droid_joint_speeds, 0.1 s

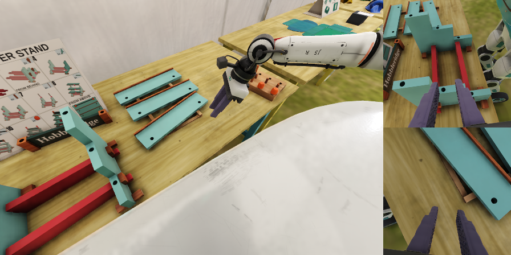R joints 105 83 -115 118 -83 61 -27, 410 -314 94, 19 31 -93, 86 -52 0, 34. L joints 110 89 -92 78 -48 106 -81, 374 451 290, 8 -68 -73, -99 -11 0, 30. Torso joints 358. Base. Head -31 55. Camera 132 -38 516, 49 -30 -82, -52 -85 0

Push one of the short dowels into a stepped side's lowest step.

[-0.06, 0.33, 0.14, -0.44, 0.14, 0.13, -0.26, 0.73, 0.00, 0.00, 0.00, 0.00, 0.00, 0.00, 0.00, 0.76, 0.000, 0.000, 0.000, 0.00, 0.00, 0.00]
